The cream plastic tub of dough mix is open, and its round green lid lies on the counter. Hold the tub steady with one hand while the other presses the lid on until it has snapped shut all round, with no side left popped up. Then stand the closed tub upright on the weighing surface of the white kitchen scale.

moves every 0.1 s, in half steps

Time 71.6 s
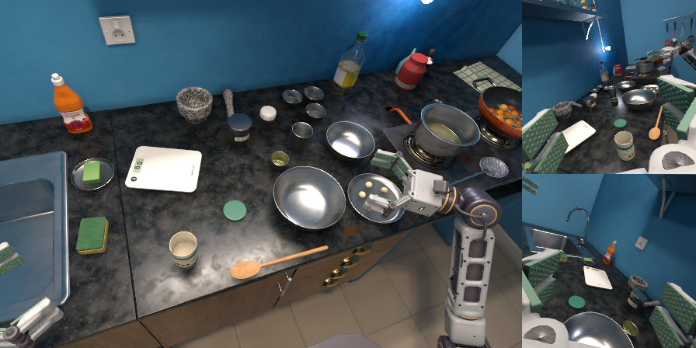C553 R579636354406507533532489594112e650707270 L430624288566508575575489435112e437693193

R502498499 L502496499
R493504501499500496500 L505504503498500501500
R479512503497500490496 L511516509498502504500
R461522507494498484500 L516530515497504508500
R448530510492498478500 L521542521495504510500
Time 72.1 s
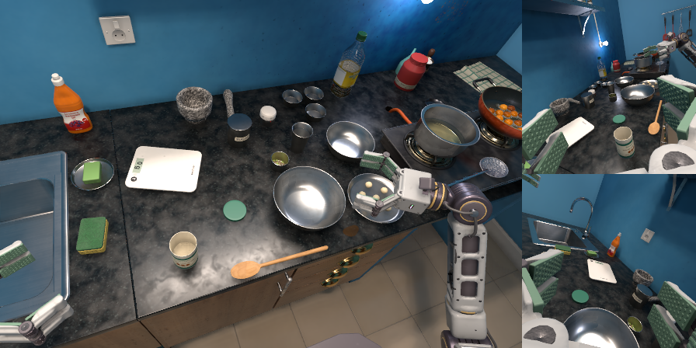C553 R572639355407517531530489595108e652704274 L433629291567512573574491434112e438693192

R438538514491498471500 L526550528494504511500
R431542515488498468495e516460574 L528556529492506512500
R428544514487498466500e502458580 L529558531492506512500
R426544516488498465497e491456584 L527558532493506514500
R426544516490498467500e477458583 L527558532493506514500
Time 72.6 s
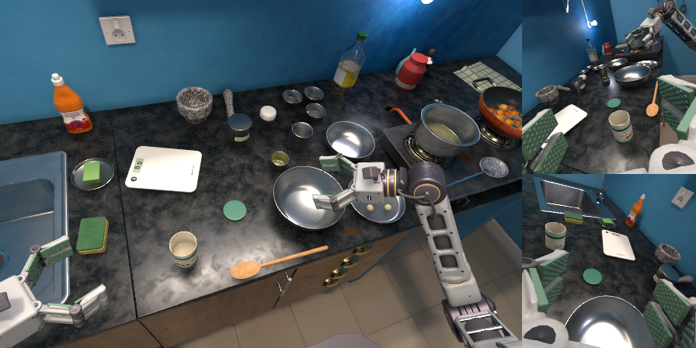C553 R552652360416547526525491596100e655694293 L440645300569524568571495430112e439694191

R428544514488498468500e461462581 L526558530492506512500
R427542513488496468500e446464578 L528558529492506512500
R427542513490496467495e433464573 L528558529493506514500
R425542514488498465500e424464568 L529558531493504514500
R425542514487498466500e416464562 L529558531492504512500
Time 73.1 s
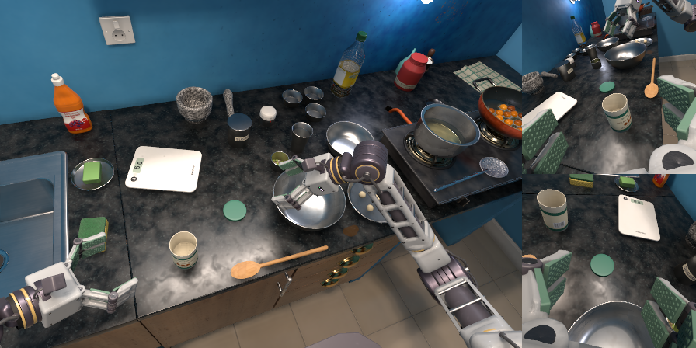C553 R531664365434574517520495598095e640684313 L447662308569537562568498426112e438693192

R426546516488498468497e414468550 L528558529494504511500
R428554514490498469496e412472539 L526558528495504510500
R431560512492498472500 L528558526495504510500
R435568511495498478500 L529560525497504508500
R444572509495498485500 L528558523497502505500
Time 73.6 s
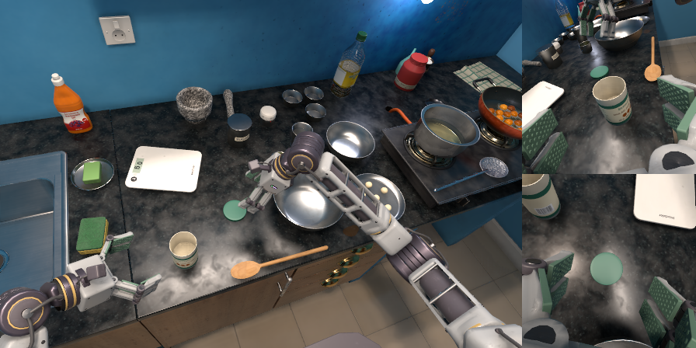C553 R512682369455589509517499599091e619677322 L454680316568545557564500424112e438694194

R454574505497500490500 L525554520497500503500
R467564505 L521544516
R479550503500500500500 L518536511500500503500e513514510
R489530499 L511520506
R496510498
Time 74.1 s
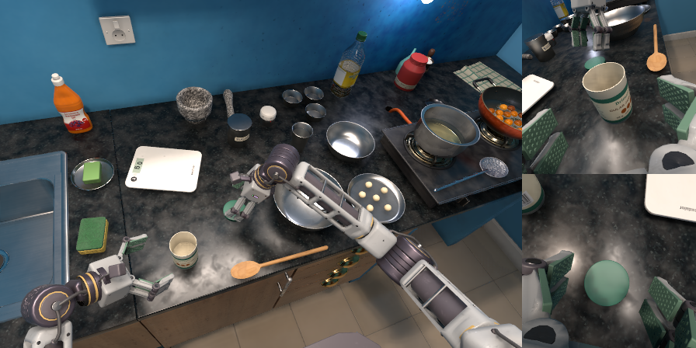C553 R505696370458590507517500599091e612679321 L458690320568547557564500423112e441697195

hold
R502496499500500500500
L502498499
hold
hold
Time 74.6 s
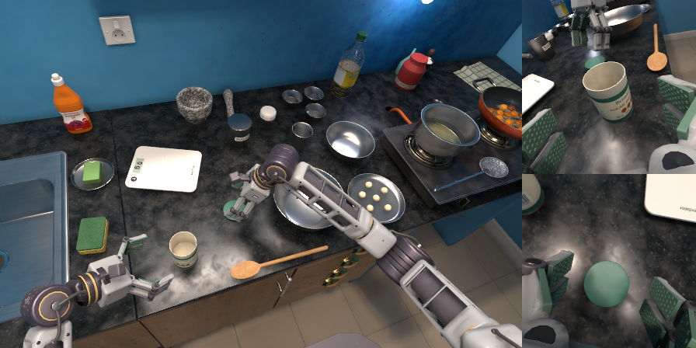C553 R505696370458591507517500599091e612679321 L458690320567547557564500423112e441697195

R503496497 L503496497
R506494498 L505494496
hold
L504494499
hold
